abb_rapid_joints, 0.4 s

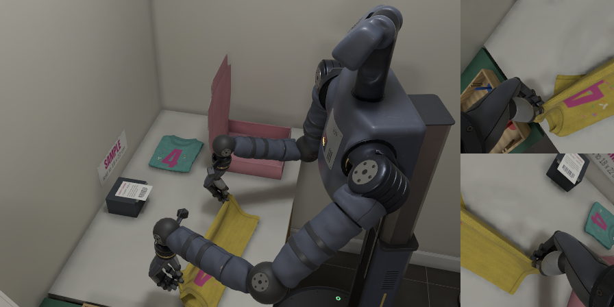R joints 3 14 -11 109 11 -103 36, 395 -212 90, -46 19 -86, 80 -32 -50, 0, tips 12 41 124, 21 50 126, 1 51 126, -13 47 121, -28 49 109. L joints 47 19 -60 70 46 -80 19, 539 117 90, -47 19 -86, -80 33 50, 0, tips 15 -40 125, 22 -53 126, 5 -51 125, -13 -47 121, -27 -49 110. Torso joints 812. Base. Camera 417 977 1264, -3 -77 -63, -100 3 0
T_ROB_R: MoveAbsJ [2.7,14.2,-10.6,108.8,11.0,-102.6,36.2], vmax, fine, tool0;
T_ROB_R: g_MoveTo 0.0;
T_ROB_R: Set_thumb [12.4,41.0,124.1];
T_ROB_R: Set_index [21.4,50.1,125.5];
T_ROB_R: Set_middle [1.2,51.4,125.6];
T_ROB_R: Set_ring [-12.7,47.1,121.5];
T_ROB_R: Set_little [-28.1,48.6,109.3];
T_ROB_L: MoveAbsJ [46.8,19.3,-59.6,69.9,46.1,-80.2,18.6], vmax, fine, tool0;
T_ROB_L: g_MoveTo 0.0;
T_ROB_L: Set_thumb [15.2,-40.0,124.5];
T_ROB_L: Set_index [22.1,-52.8,126.4];
T_ROB_L: Set_middle [5.2,-50.8,125.4];
T_ROB_L: Set_ring [-12.7,-46.8,121.4];
T_ROB_L: Set_little [-27.2,-48.6,109.6];
Set_torso [812.2];
Set_base [0.0,0.0,0.0];

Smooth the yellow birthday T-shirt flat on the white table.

T_ROB_R: MoveAbsJ [5.2,14.1,-10.5,100.7,11.2,-97.0,34.5], vmax, fine, tool0;
T_ROB_R: Set_thumb [20.7,81.8,100.4];
T_ROB_R: Set_index [18.4,26.1,112.6];
T_ROB_R: Set_middle [5.0,38.8,118.6];
T_ROB_R: Set_ring [-12.7,47.4,121.4];
T_ROB_R: Set_little [-27.9,49.4,109.3];
T_ROB_L: MoveAbsJ [48.2,13.8,-60.0,57.8,45.4,-74.8,14.2], vmax, fine, tool0;
T_ROB_L: Set_thumb [20.8,-81.1,100.7];
T_ROB_L: Set_index [18.2,-26.4,113.3];
T_ROB_L: Set_middle [5.2,-37.8,118.4];
T_ROB_L: Set_ring [-12.7,-47.0,121.1];
T_ROB_L: Set_little [-27.5,-49.1,109.6];
